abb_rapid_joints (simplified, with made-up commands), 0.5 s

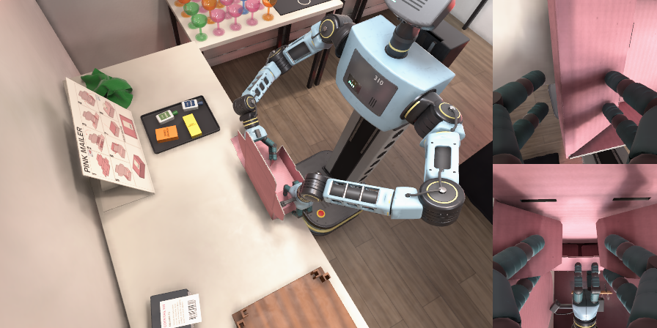R joints 23 34 -33 100 -95 66 33, 466 -47 877, 8 81 -58, -100 10 0, 56, tips 19 -36 131, 19 36 131, -19 38 132, -19 -45 131. L joints 100 46 -119 103 -77 58 -46, 460 151 880, -3 -23 -97, -10 -97 23, 56, tips 19 36 131, 19 -36 131, -19 -36 131, -19 38 131. Torso joints 696. Base. Camera 836 417 1886, -26 -42 -87, -86 50 2
T_ROB_R: MoveAbsJ [22.7,34.3,-33.4,99.5,-94.7,65.5,32.5], v10, fine, tool0;
T_ROB_R: g_MoveTo 56.3;
T_ROB_R: Set_thumb [18.8,-36.4,131.2];
T_ROB_R: Set_index [18.6,36.1,131.1];
T_ROB_R: Set_middle [-18.6,38.1,131.6];
T_ROB_R: Set_ring [-18.6,-44.8,131.3];
T_ROB_L: MoveAbsJ [100.4,45.7,-118.6,102.6,-76.8,58.3,-46.2], v10, fine, tool0;
T_ROB_L: g_MoveTo 55.7;
T_ROB_L: Set_thumb [18.7,35.9,130.7];
T_ROB_L: Set_index [18.6,-36.0,131.1];
T_ROB_L: Set_middle [-18.6,-35.9,131.0];
T_ROB_L: Set_ring [-18.6,37.6,131.0];
Set_torso [695.8];
Set_base [0.0,0.0,0.0];

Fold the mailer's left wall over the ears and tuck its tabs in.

T_ROB_R: MoveAbsJ [22.8,34.1,-33.5,99.0,-94.6,65.6,32.2], v10, fine, tool0;
T_ROB_R: g_MoveTo 53.7;
T_ROB_R: Set_thumb [17.8,-36.4,131.2];
T_ROB_R: Set_index [18.6,33.1,131.1];
T_ROB_R: Set_middle [-18.6,34.1,131.6];
T_ROB_R: Set_ring [-18.6,-34.8,131.3];
T_ROB_L: MoveAbsJ [102.2,37.8,-122.4,102.1,-84.2,62.2,-35.8], v80, fine, tool0;
T_ROB_L: g_MoveTo 56.5;
T_ROB_L: Set_thumb [18.7,35.9,130.9];
T_ROB_L: Set_index [18.6,-36.3,131.1];
T_ROB_L: Set_middle [-18.6,-36.5,131.1];
T_ROB_L: Set_ring [-18.6,35.4,131.0];
Set_base [0.0,0.1,0.0];
